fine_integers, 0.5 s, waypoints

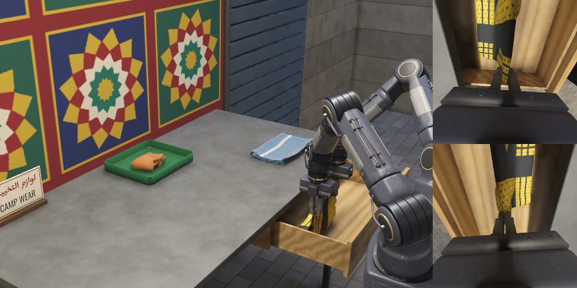R 424 -292 787, -2 0 -100, 100 1 -2, 4. L 423 -129 787, -2 0 -100, -100 0 2, 13. Base. Camera -173 1402 1714, 50 -77 -39, -83 -55 1
42415,-29226,78677,-22091,-22224,212,359,42298,-12854,78663,22138,-22106,-201,1307,0,0,0

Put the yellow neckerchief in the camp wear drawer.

35085,-29273,69447,-20445,-20408,3420,0,34957,-12902,69444,20415,-20367,-3362,743,2,-2,1
